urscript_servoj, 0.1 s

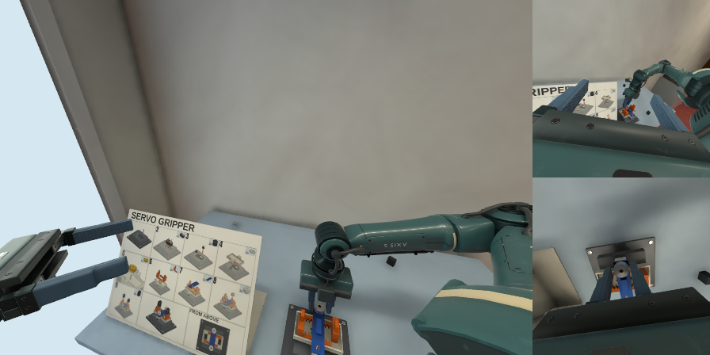R joints 83 81 -100 134 -103 79 96, 301 -303 886, 0 0 -100, -66 -75 0, 31. L joints 37 38 -20 121 -70 57 -25, 400 49 1164, 9 -99 -7, -99 -9 12, 110. Torso joints 395. Base. Camera 111 -44 1360, 81 -44 -39, -48 -88 0
servoj([1.4463, 1.4128, -1.7480, 2.3455, -1.7947, 1.3727, 1.6819]) # right
rq_move(182) # right
servoj([0.6542, 0.6624, -0.3526, 2.1196, -1.2250, 0.9942, -0.4416]) # left
rq_move(0) # left
set_torso([0.395])
set_base([0.000, 0.000, 0.0000])

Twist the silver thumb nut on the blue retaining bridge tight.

servoj([1.4909, 1.4101, -1.7971, 2.3451, -1.7942, 1.3654, 1.2274]) # right
servoj([0.6529, 0.6623, -0.3529, 2.1197, -1.2253, 0.9939, -0.4427]) # left
set_base([0.000, 0.000, 0.0003])
